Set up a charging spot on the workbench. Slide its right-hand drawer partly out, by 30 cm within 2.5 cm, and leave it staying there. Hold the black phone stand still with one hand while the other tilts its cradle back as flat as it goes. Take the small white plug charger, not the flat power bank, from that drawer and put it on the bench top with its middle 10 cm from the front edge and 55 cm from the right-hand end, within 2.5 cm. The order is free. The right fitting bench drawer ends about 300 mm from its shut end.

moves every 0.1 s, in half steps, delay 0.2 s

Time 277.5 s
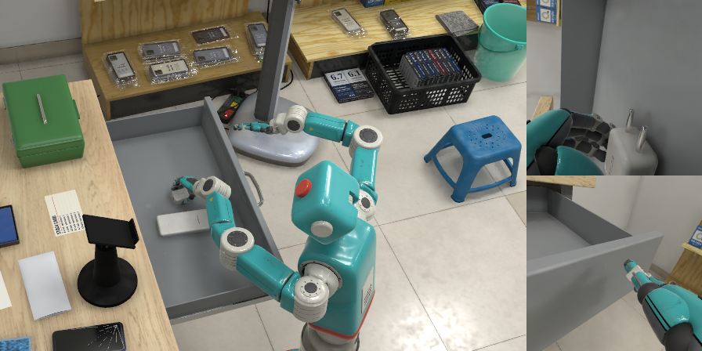C549 R537907627456579457433503574017t537568549i517595564m503596573r489592568l474581556e615880609 L493922588452588496537516408031t511491582i514451582m503450582r491450580l481455572e531888521

L510452497
L508470498
L505486497
hold
L502498495t499474492m501507498
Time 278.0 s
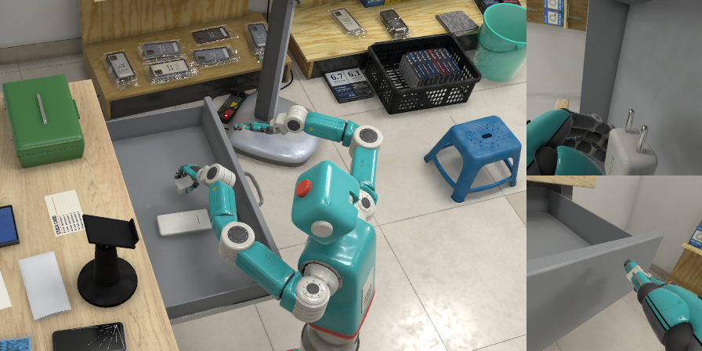C549 R537907627455579457433502574017t537568549i517595564m503596573r489592568l474581556e615880609 L495911589452588496537516408031t511491582i513451582m502450583r491451580l481455572e530882521

hold
L501496493
L496488484502498499500
L488478470501494497500
L474462448500492496500
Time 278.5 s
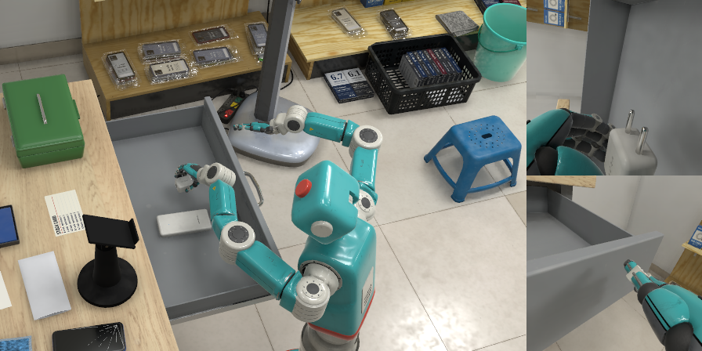C549 R537907627456579457433502574017t537568549i517595564m503596573r489592568l474581556e615880609 L495910589452588496537516408031t510491582i513451582m503450583r491450580l481455572e530882521

L462448430500490496500
L456440419501488497500e473468446
L457436416503486501500
L458432414507486508500
L458432414510486515500
